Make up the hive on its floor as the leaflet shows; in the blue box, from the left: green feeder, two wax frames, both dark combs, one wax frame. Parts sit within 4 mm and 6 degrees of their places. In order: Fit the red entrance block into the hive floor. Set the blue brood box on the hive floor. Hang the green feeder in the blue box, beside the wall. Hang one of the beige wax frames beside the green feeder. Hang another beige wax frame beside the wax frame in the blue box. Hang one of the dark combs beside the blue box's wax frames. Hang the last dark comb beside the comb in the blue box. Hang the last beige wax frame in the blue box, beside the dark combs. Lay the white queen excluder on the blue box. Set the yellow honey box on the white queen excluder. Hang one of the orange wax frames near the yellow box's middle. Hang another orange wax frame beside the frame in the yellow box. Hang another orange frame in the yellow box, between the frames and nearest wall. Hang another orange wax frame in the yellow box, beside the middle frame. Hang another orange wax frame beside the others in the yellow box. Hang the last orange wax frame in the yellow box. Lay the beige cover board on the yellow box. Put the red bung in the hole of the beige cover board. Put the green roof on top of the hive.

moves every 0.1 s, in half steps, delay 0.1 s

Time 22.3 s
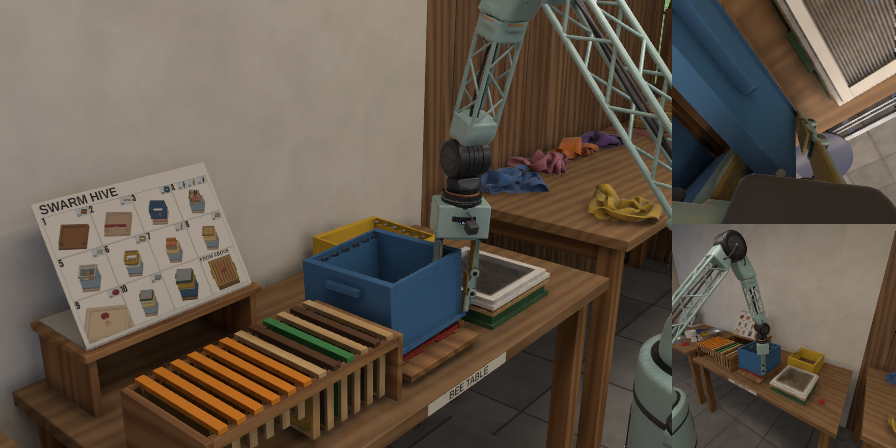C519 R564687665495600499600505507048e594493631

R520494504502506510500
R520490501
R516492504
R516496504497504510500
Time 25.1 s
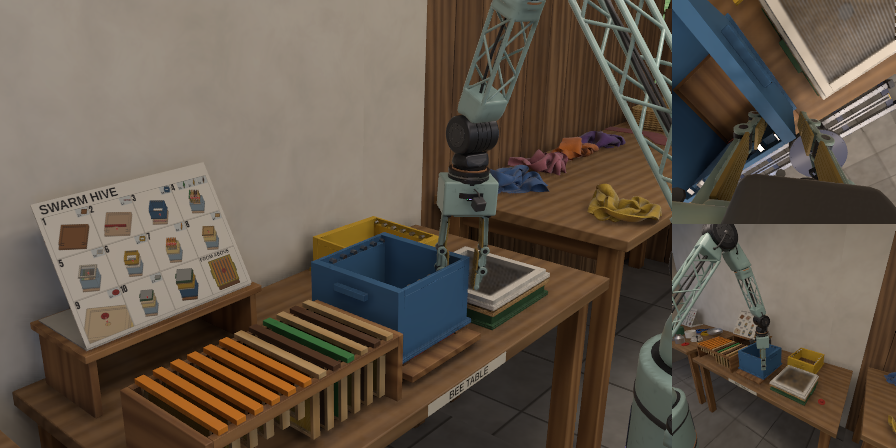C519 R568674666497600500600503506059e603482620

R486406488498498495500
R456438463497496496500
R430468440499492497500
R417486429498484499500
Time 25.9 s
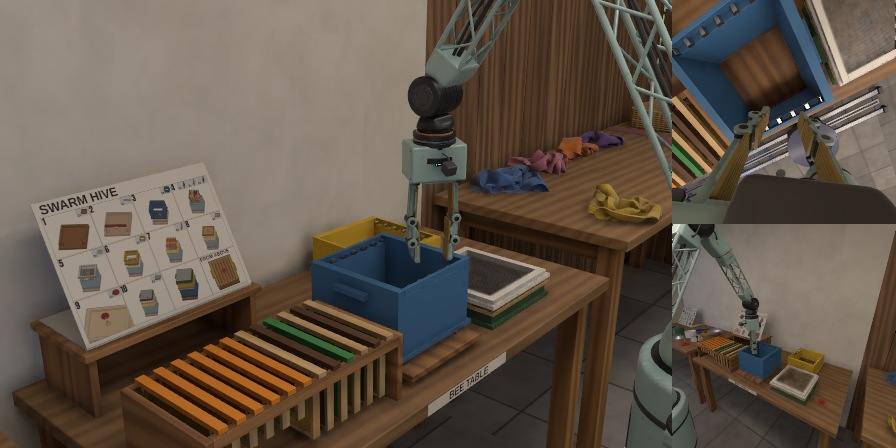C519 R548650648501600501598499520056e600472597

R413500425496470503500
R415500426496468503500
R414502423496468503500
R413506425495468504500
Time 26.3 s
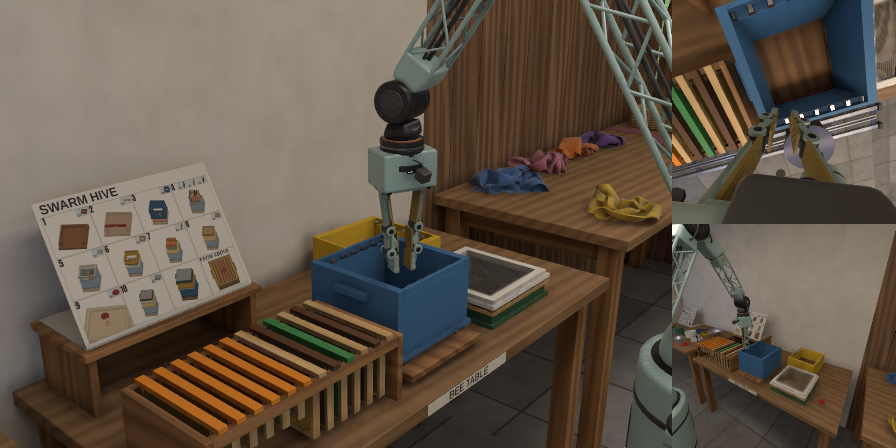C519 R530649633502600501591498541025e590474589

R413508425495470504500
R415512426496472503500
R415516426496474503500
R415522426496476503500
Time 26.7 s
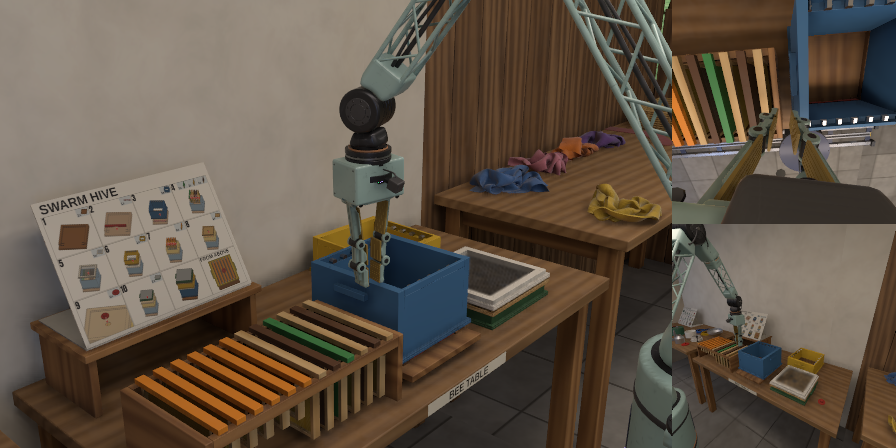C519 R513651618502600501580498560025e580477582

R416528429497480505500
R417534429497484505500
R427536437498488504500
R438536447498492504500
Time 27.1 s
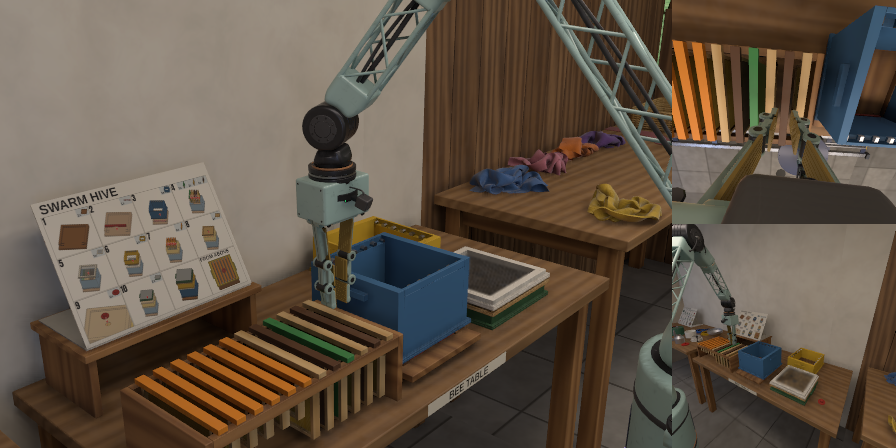C519 R496656603501600501571498571025e568483575

R454530458
R469522473495498504500
R484514487
R493506496498498504500
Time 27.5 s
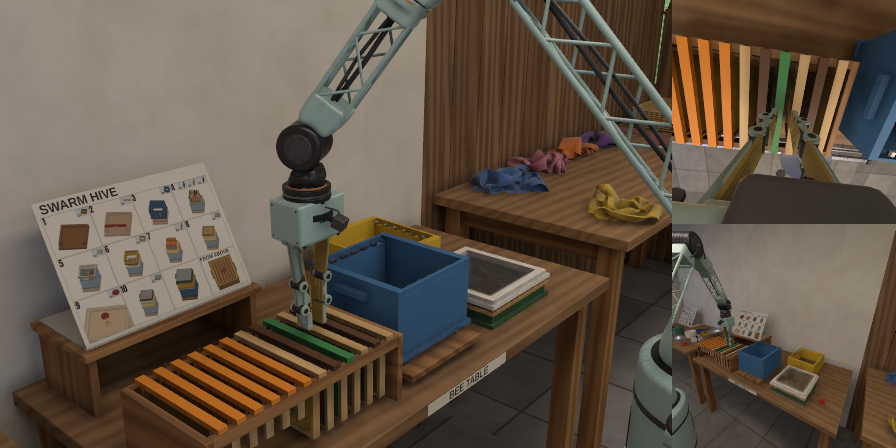C519 R486662594501600501568498573025e559488572

hold
R501500498
hold
hold
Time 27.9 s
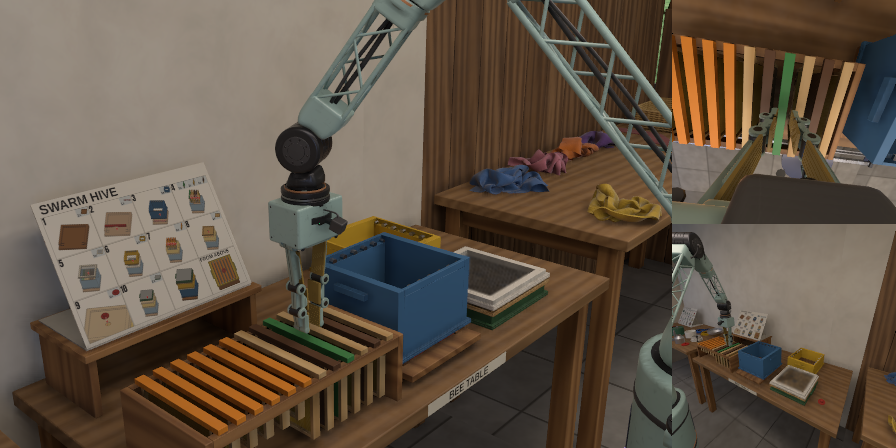C519 R485662593500600500567500574025e559488572

hold
R496502500
R492504498
R490504497
R495502497
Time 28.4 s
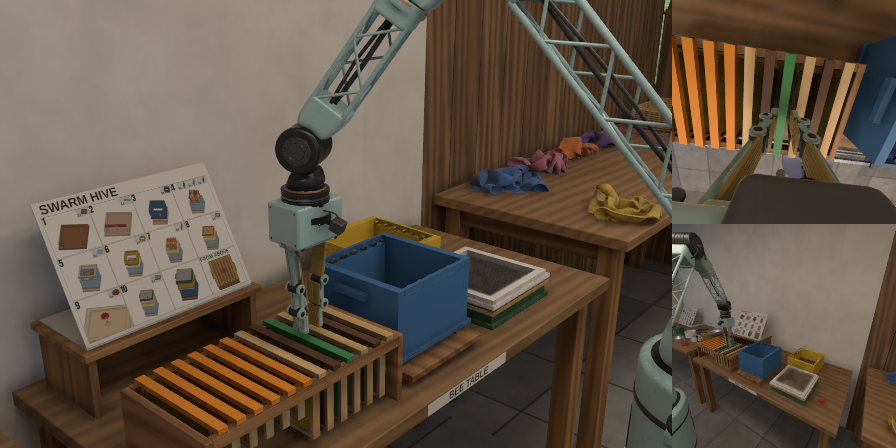C519 R484662593500600500567500574025e558489572

hold
hold
R498514499
R497526501
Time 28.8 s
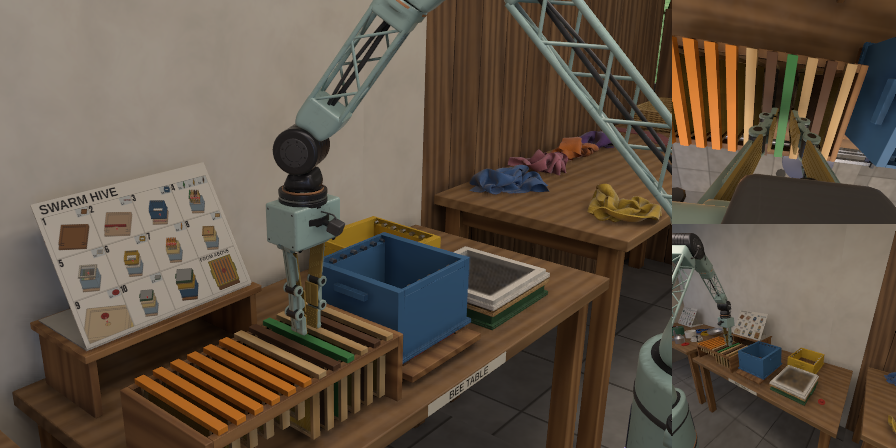C519 R483663593500600500567500574025e558489572

R499532502
R500522500
R500512500
hold
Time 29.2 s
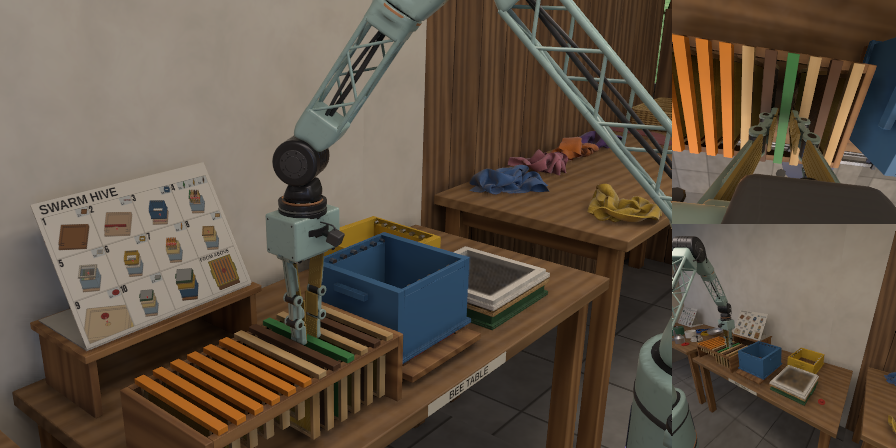C519 R483668593500600500567500574025e554492573

hold
R501498498500500500475
hold
R500500500
hold
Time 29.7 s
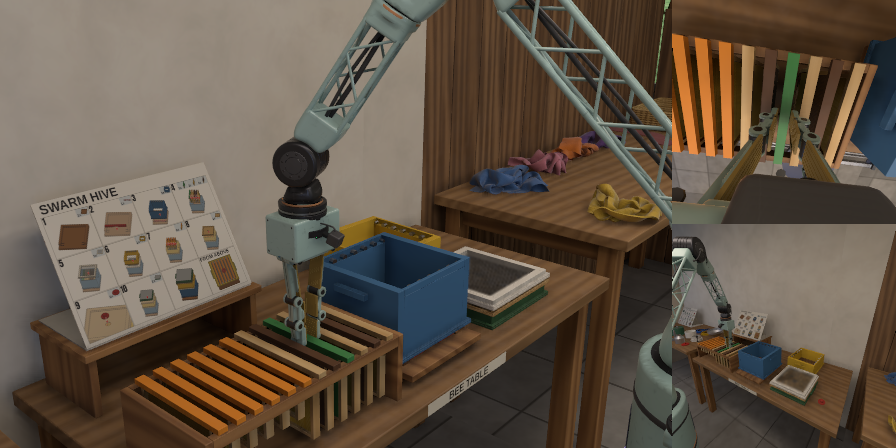C519 R483669593500600500567500574025e554492573

hold
hold
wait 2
R500484500
R500464500
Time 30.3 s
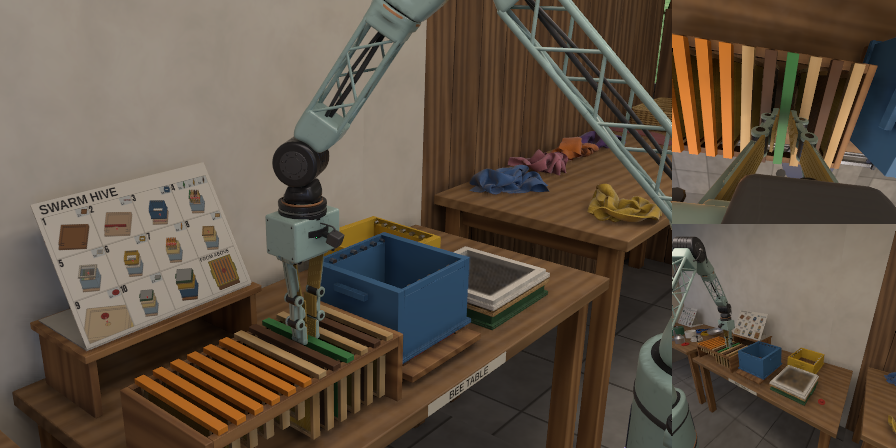C519 R483669593500600500567500574019e554492573

R500434500
R500414500
R500398500
R500392500
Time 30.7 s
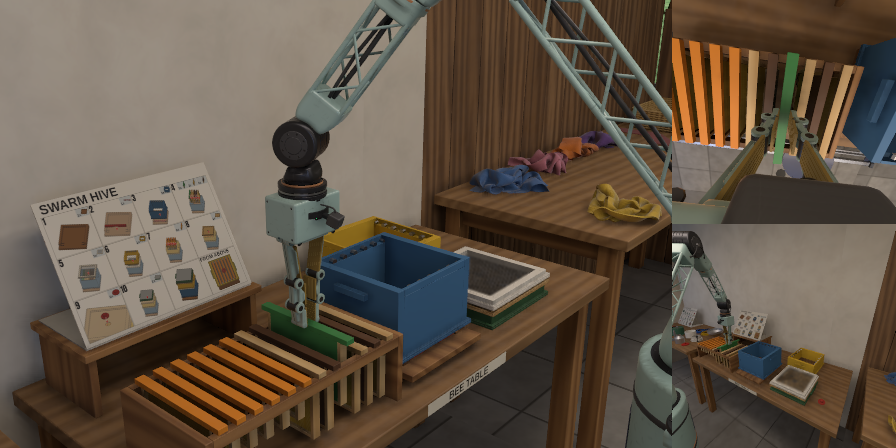C519 R483657593500600500567500574019e561486571

R500392500
R503394504
R515406528
R529420556
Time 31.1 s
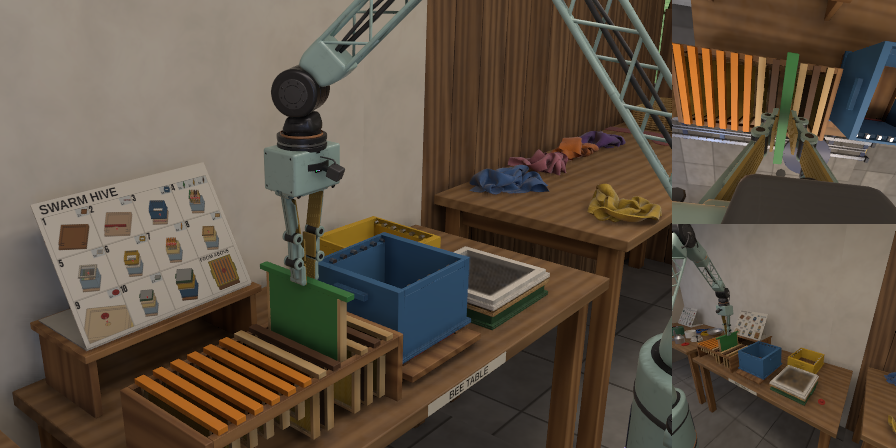C519 R483635593500600500567500574019e573478567

R542440579
R547452586
R550464590
R551468592
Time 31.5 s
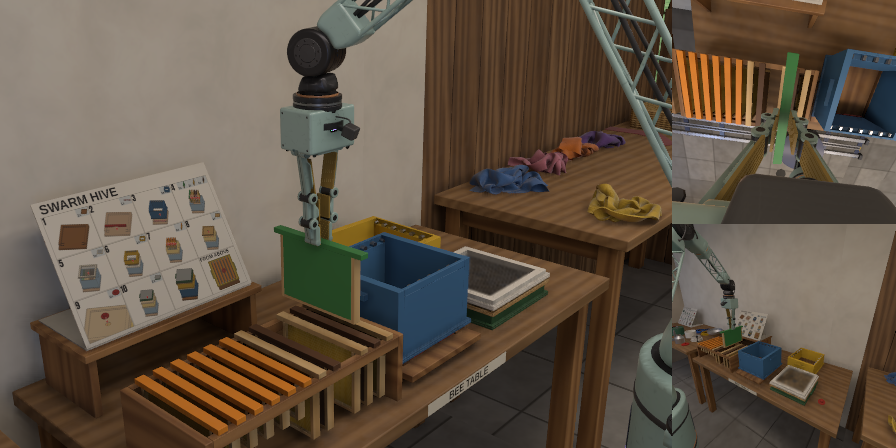C519 R491621607499600499567502574019e584472572

R550476594
R552480595
R552490595
R552498590
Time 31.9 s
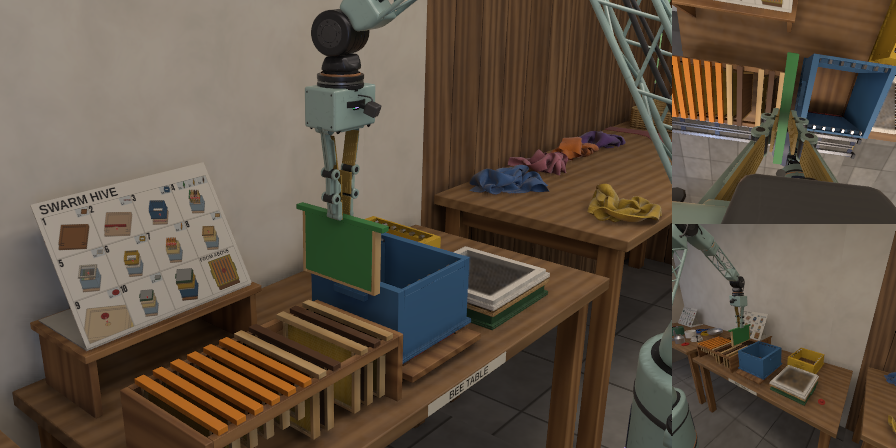C519 R500616623499600498567502574019e591470579

R544506580
R536508564
R524508544
R516506526
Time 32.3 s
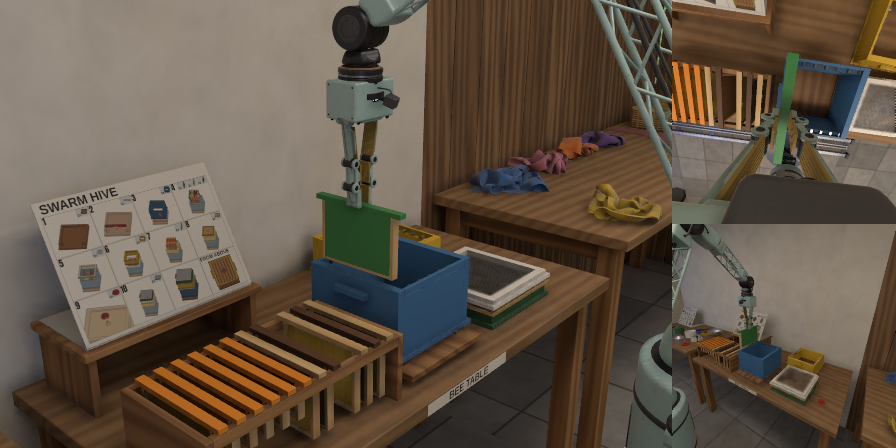C519 R511616642499600498567502574019e595471586

R507504513
hold
R500500500
hold
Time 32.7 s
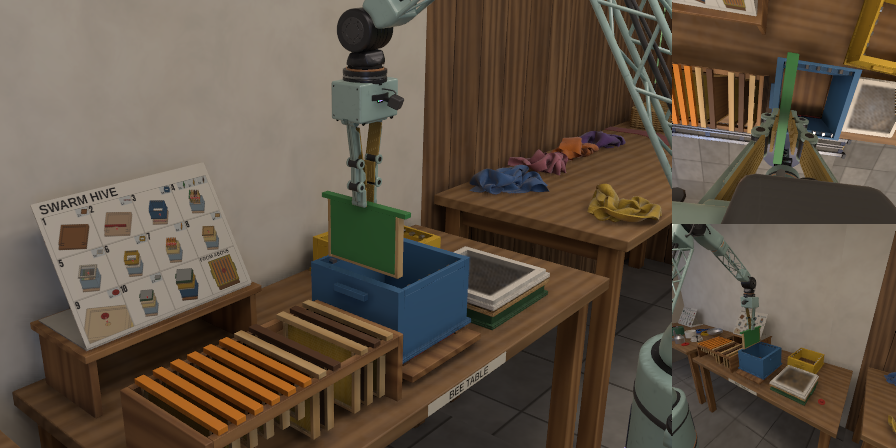C519 R513617646500600500567500574019e595471587

R500500500
R501514503
R502532505500502500500
R501560503
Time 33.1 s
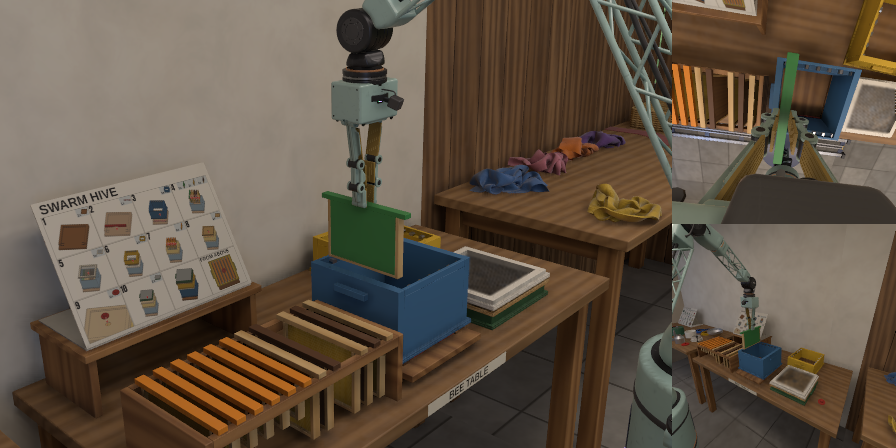C519 R513618646500600500567500574019e595471588

R500580500
R500594500
R500598500
R500592500
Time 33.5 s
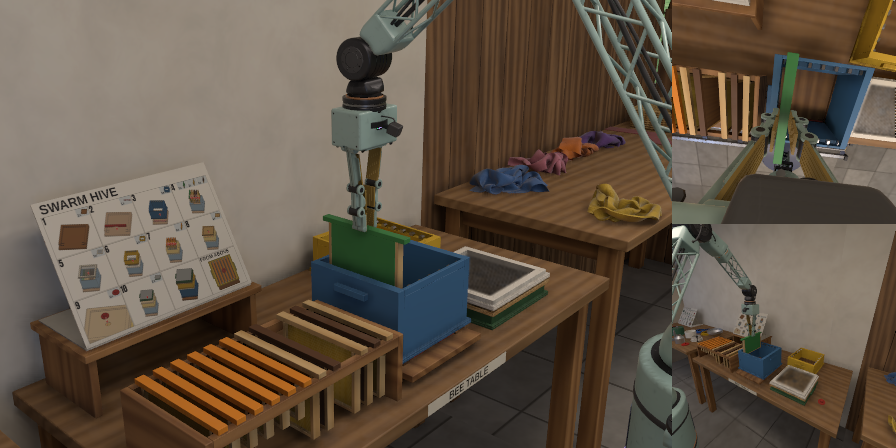C519 R513631647500600500568500573019e588476593

R500580500
R501562498
R500548500
R500532500
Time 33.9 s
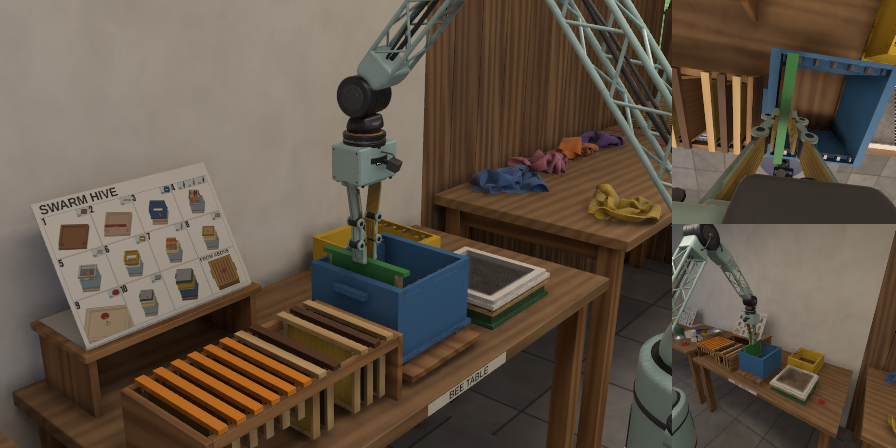C519 R513651647500600500568500573019e580482598

R500524500
R501512498
hold
hold
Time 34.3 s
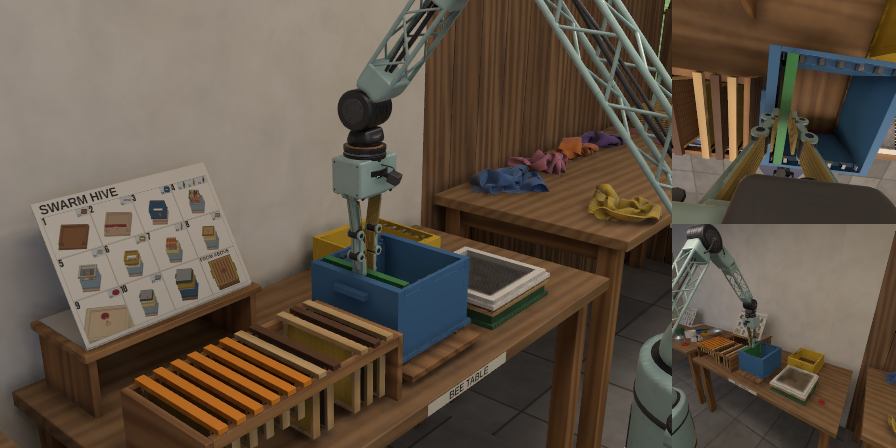C519 R513656647500600500568500573019e578484600

R500502500500500500510
R500502500500500500506
hold
hold
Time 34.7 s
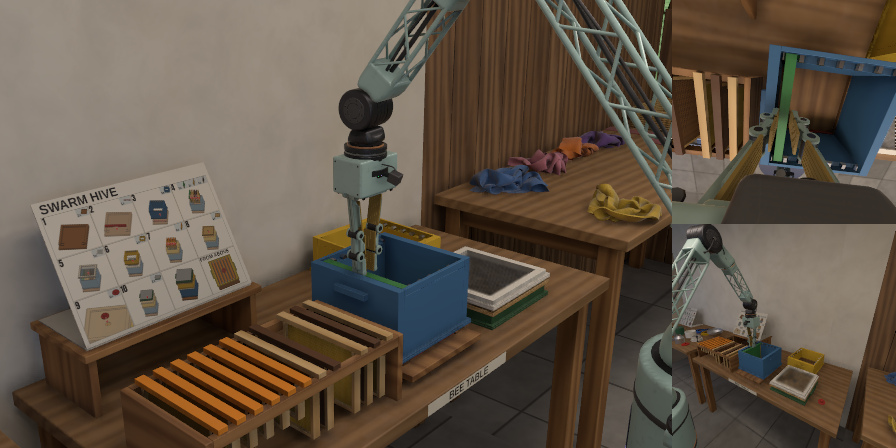C519 R513656647500600500568500573025e578484600

R499496497
R497480496
R485470476
R465474446
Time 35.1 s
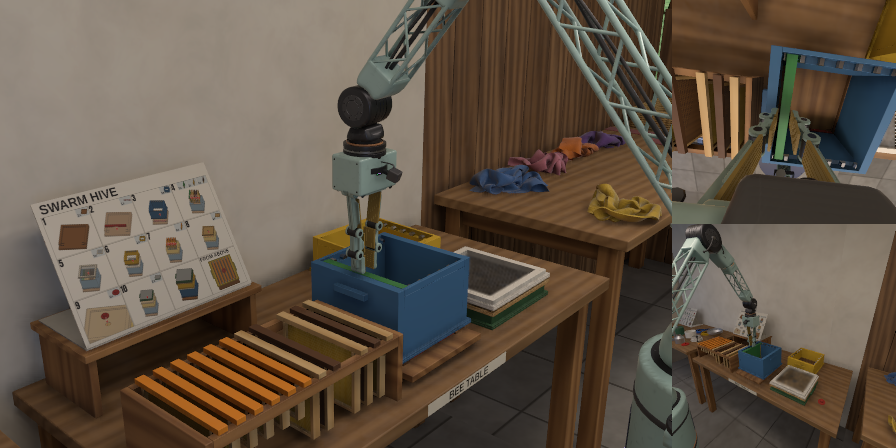C519 R513654646500600500568500573025e579484599

R448488418
R441494406
R440500403
R440514403
